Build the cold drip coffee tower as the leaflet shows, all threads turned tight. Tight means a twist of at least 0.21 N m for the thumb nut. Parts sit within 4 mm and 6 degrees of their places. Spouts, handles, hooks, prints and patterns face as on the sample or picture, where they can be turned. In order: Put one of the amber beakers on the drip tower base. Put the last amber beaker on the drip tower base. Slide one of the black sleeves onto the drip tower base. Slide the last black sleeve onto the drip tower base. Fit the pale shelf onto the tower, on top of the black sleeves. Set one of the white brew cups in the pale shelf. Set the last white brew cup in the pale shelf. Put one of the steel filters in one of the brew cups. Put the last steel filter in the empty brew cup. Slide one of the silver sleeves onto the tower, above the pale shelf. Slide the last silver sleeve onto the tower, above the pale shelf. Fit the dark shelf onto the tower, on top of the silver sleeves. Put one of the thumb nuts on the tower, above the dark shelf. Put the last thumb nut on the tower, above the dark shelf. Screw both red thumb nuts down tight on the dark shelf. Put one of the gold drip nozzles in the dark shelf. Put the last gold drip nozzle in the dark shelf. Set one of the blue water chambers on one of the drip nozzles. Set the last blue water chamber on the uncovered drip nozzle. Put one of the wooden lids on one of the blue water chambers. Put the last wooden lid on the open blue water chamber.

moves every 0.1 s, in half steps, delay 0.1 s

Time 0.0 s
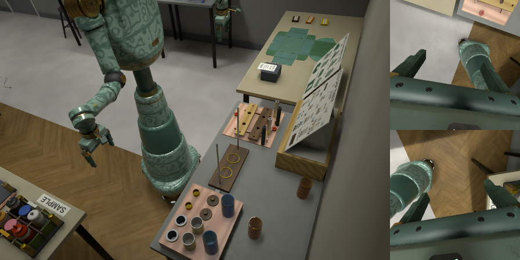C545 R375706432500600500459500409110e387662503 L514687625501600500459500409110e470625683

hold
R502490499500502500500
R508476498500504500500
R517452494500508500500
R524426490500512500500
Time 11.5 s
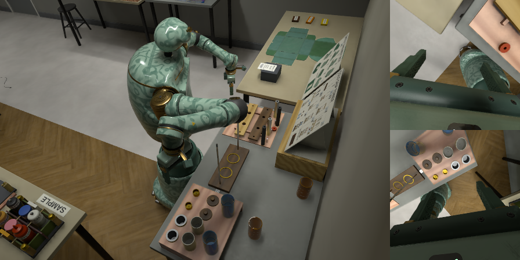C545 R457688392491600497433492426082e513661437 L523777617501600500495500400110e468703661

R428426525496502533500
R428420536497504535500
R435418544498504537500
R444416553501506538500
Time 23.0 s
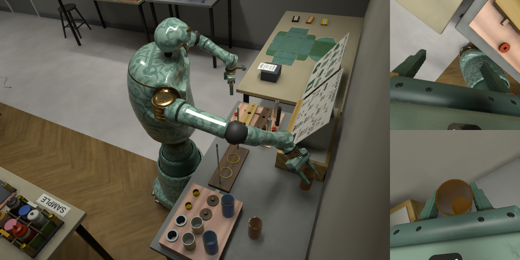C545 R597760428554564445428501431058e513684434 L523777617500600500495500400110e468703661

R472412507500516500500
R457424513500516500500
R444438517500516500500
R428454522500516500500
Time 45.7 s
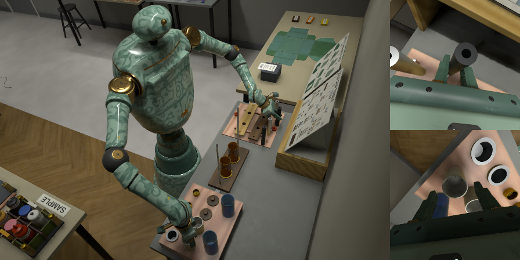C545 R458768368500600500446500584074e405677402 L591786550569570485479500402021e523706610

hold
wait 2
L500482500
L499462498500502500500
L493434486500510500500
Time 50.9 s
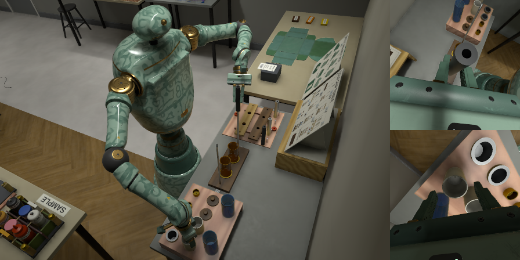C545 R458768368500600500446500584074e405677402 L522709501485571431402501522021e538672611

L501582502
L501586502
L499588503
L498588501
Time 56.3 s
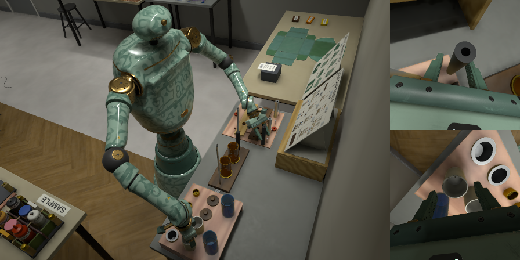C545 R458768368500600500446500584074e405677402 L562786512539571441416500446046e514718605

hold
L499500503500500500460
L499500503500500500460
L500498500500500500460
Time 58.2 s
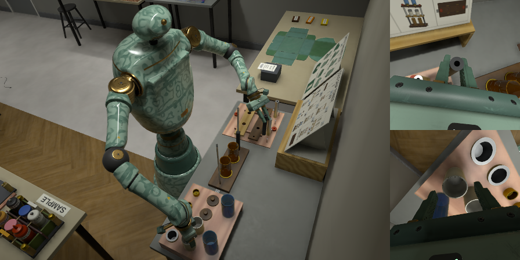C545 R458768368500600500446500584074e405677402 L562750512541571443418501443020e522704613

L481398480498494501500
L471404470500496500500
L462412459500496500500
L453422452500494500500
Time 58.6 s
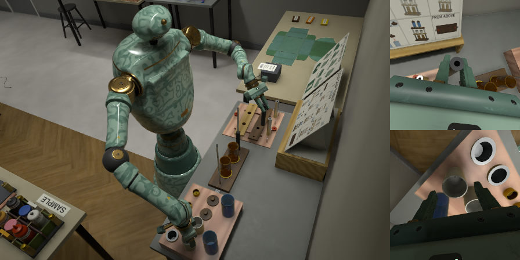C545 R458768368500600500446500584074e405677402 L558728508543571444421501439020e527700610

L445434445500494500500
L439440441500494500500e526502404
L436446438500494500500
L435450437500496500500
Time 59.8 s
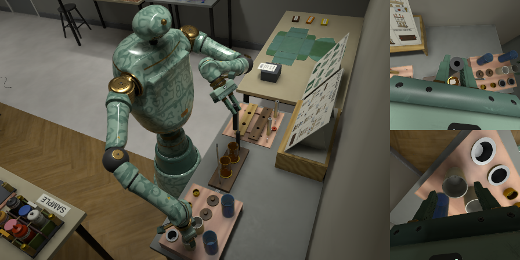C545 R458768368500600500446500584074e405677402 L517691467550571450429501430020e533682543

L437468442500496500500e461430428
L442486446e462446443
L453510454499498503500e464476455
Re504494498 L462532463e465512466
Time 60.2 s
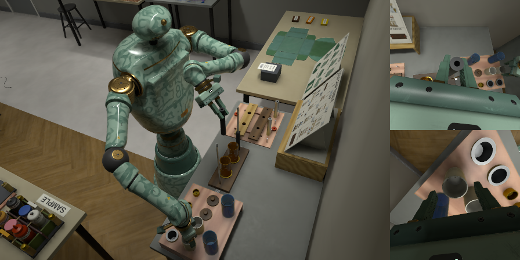C545 R458768368500600500446500584074e405677402 L503684454552571452431502428020e526665527

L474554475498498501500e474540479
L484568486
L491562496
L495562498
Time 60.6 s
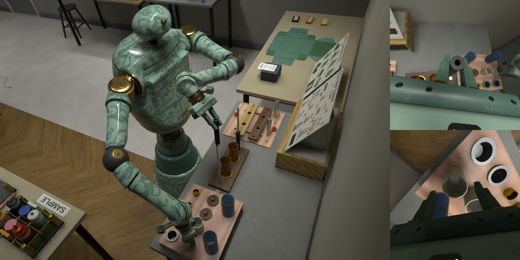C545 R458768368500600500446500584074e405676402 L497693448554569452433501426020e520669522

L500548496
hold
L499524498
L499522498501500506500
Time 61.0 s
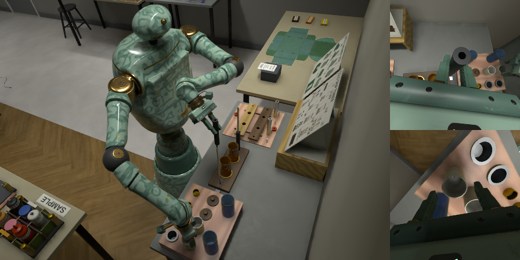C545 R458768368500600500446500584074e405676402 L497698448554569452433502426020e519673522

L499524498
L501528497502500508500
L501532497503500510500
L504518498502500508500
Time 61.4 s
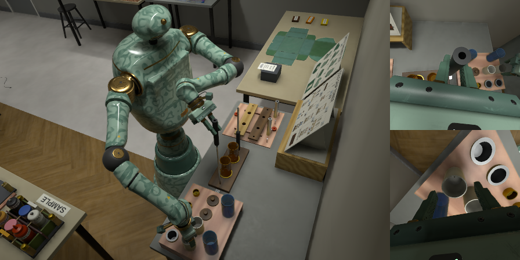C545 R457768368500600500446500584074e405676402 L496701447553570452433500426020e519674522

L500510500
L500506500499500503500
hold
hold
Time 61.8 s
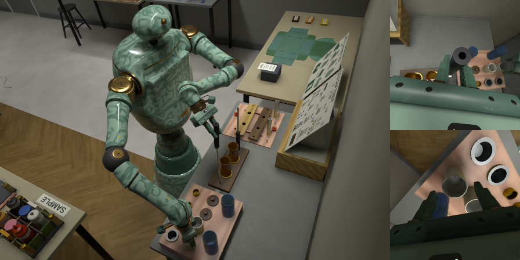C545 R458768368500600500446500584074e405676402 L497703447551572453433499426020e520676523

hold
hold
L500504500500500500500
L500506500499500498500
L501510502
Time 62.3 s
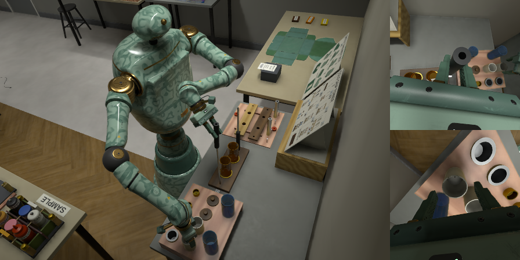C545 R458768368500600500446500584074e405676402 L497703447551572453433499426020e520676523

L503514501
L502500499500500500500
hold
hold
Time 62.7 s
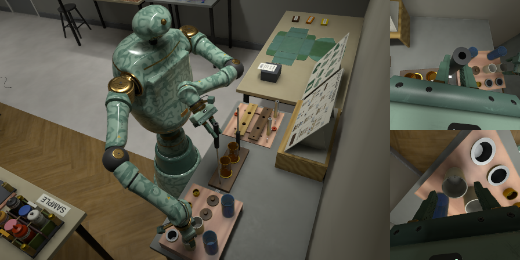C545 R458768368500600500446500584074e405676402 L497703447551572453433500426020e519676523

hold
hold
hold
L503492501
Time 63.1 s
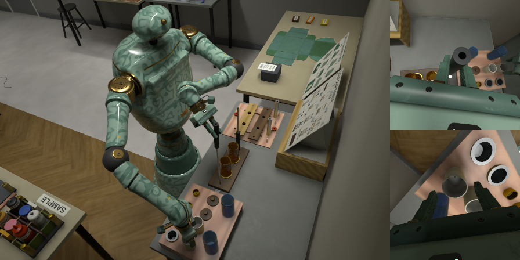C545 R458768368500600500446500584074e405676402 L497703447551572453433500426020e519676523

L501484502
L500486500
L500496500500500500500
hold
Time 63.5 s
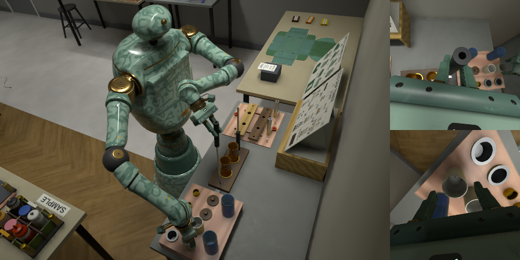C545 R458768368500600500446500584074e405676402 L497701447551572453433499426020e520675523

hold
hold
L498504501
L498510501
L500512500
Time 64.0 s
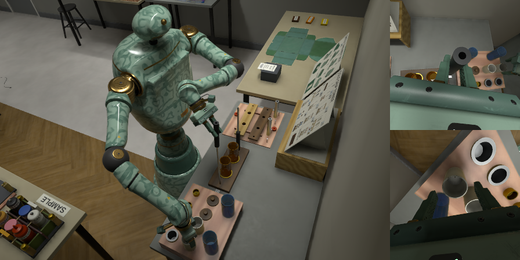C545 R458768368500600500446500584074e405676402 L497702447551572453433499426020e520675523

L501510502
L501508502
L500506500
hold
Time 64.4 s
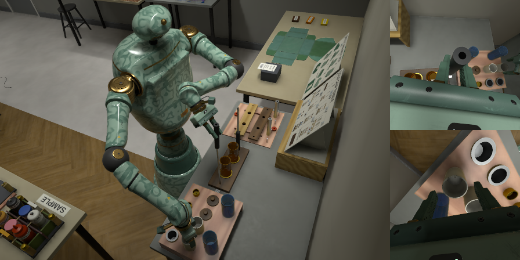C545 R458768368500600500446500584074e405676402 L497705447551572453433499426020e520677523

L500500500499500498500
hold
hold
L500516500
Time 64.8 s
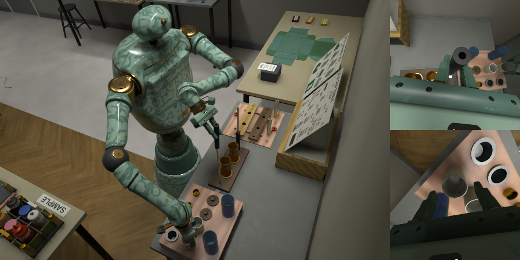C545 R458768368500600500446500584074e405676402 L497705447551572453433500426020e520677523

L500538500
L501562502
L500578500
L502590499
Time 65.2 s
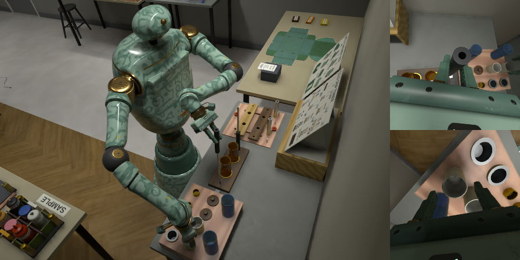C545 R457768368500600500446500584074e405676402 L497715447552571453433500426020e519681524

L502590499
L502590499
L504590498e489532510
L504590498e488528508
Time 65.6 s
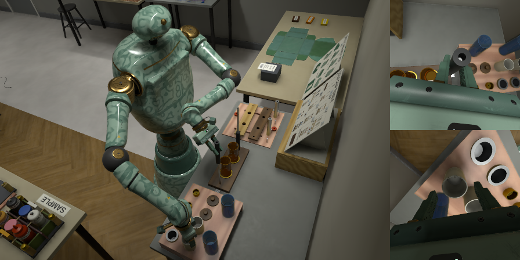C545 R457768368500600500446500584074e405676402 L497735447552571453433500426020e517691527

L502588499e486530507
L501590502e482530504
L501588502e479530504
L500588500e476530501
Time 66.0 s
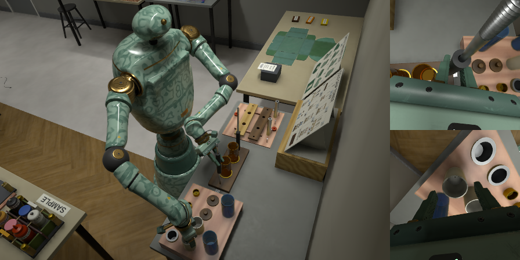C545 R458768368500600500446500584074e405676402 L497755447552571453433500426020e513698528

L501588502e473530500
L500586500e468528498
L498584501e465528497
L499566503e470522497
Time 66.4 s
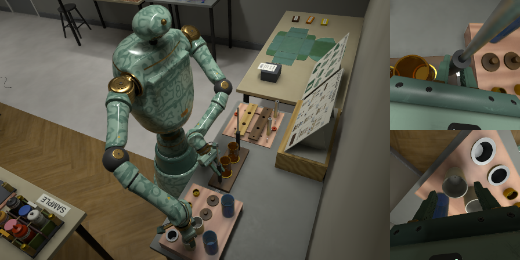C545 R458768368500600500446500584074e405676402 L497774447552571453433500425020e506705528

L499544503
L499530503
L499526503
hold
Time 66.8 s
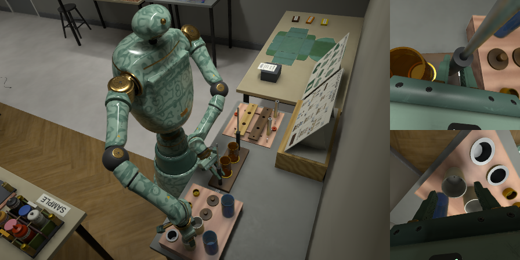C545 R457768368500600500446500584074e405676402 L497781447553570452433500426020e502708527

hold
L499508503501500502500
L499502503501500502518
L498500501
hold
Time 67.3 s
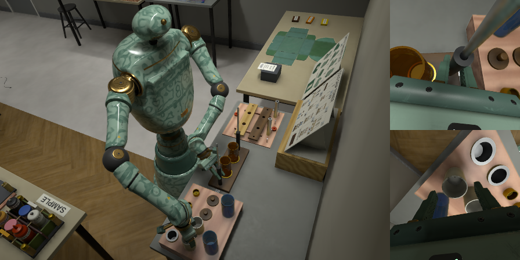C545 R458768368500600500446500584074e405676402 L497781447553570452433500426021e502708528

L498496501500500500500
L499494503
L493486508
L481474516
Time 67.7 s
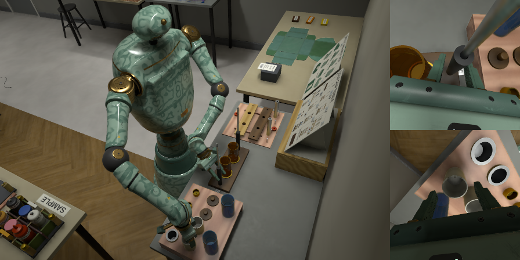C545 R458768368500600500446500584074e405676402 L497780447552571453433500426038e503708528

L468456530e522496513
L461438538500502500538e528494515
L466420530504506503500e534486514
L478406518505510506500e538474510
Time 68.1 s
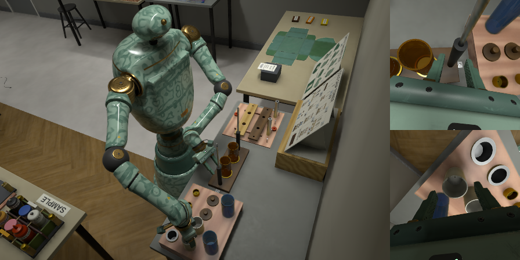C545 R458768368500600500446500584074e405676402 L490769454551571452432500427070e509707531

L488396508507514505500e542462504
L493394504508518507500e541454502
L496398506511520508500e542448504
L498404514511522508500e543446505
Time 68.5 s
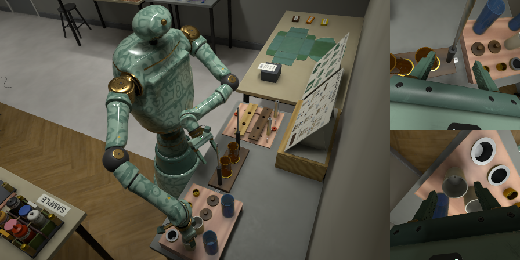C545 R458768368500600500446500584074e405676402 L487749455543576450425499434076e516700532

L502424530510520506500
L508448547510518506500
L513476567512520505500
L514500582512522505500
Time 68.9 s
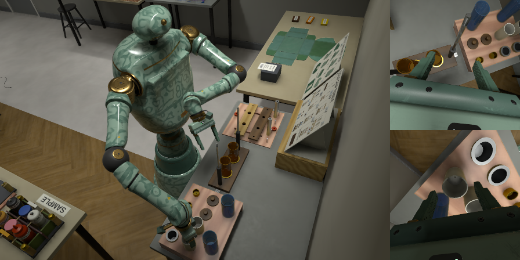C545 R458768368500600500446500584074e405676402 L488733462531581450415500447076e526690536

L515524593513522507500
L516542599515524508500
L517548601516526505500
L517550601516526505500
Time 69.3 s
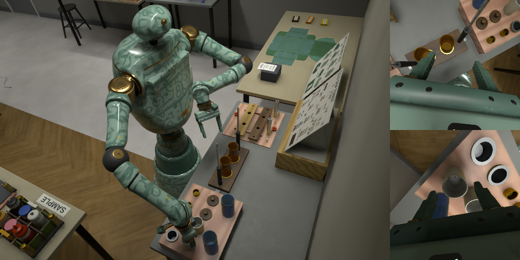C545 R458768368500600500446500584074e405676402 L491737481518587454407500462076e535691555

L519550600516524505500
L522550598517524503500
L528550596517526503500
L535550592517526503500
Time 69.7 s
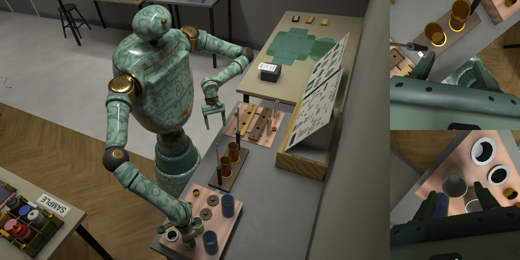C545 R458768368500600500446500584074e405676402 L496749506507593463401500483076e539691584

L542548589516524501500
L548548588516524501500
L554548585516526501500
L560548580515526499500e491468558
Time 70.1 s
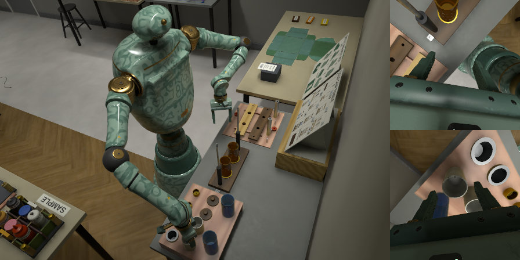C545 R458768368500600500446500584074e405676402 L506760525499597474400500502076e537686603

L564548578516526496500
L566546574516526496500
L568546573516526496500
L568546573516526496500
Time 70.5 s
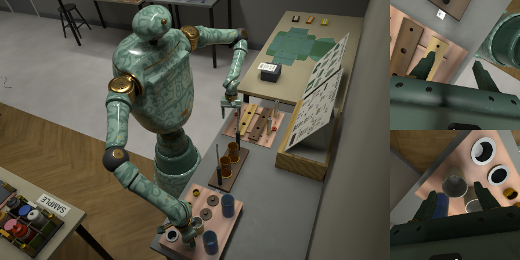C545 R458768368500600500446500584074e405676402 L519769540497599485402500519076e535682611

L568548573513522496500
L569550571511520495500
L563552567509518496500
L556554559509514496500
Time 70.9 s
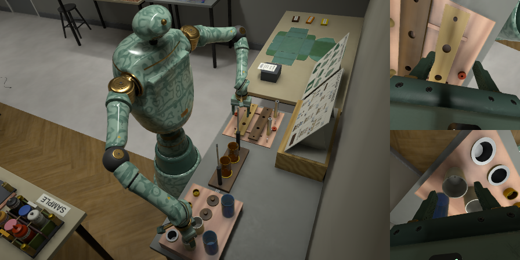C545 R458768368500600500446500584074e405676402 L535782558498600496407500538076e533681616

L537548538507508496500
L515536517504504498500
L504518504
hold
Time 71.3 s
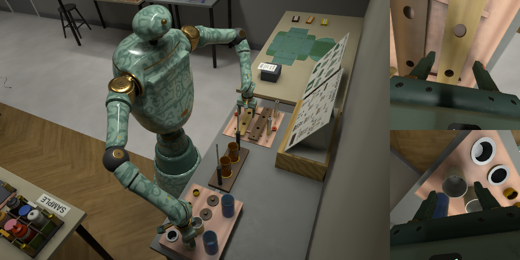C545 R458768368500600500446500584074e405676402 L542791565499600500410499543076e533684614

hold
hold
hold
L499514498499502498500
L501528497
